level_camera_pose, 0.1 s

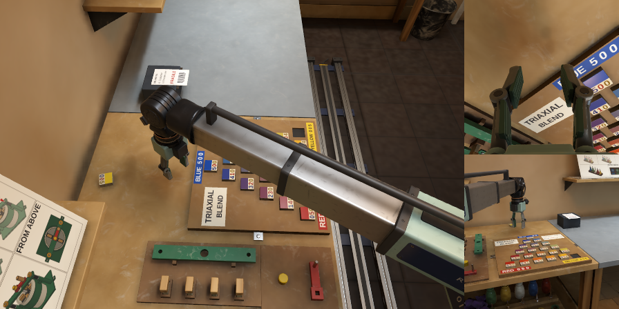R -148 776 546, 0 100 0, 68 0 73, 46. Base. Camera 842, 0 80 60, 100 0 0
R463694386500600500568500573046 B500500500

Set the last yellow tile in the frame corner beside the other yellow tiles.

R445695386500600500581500558046
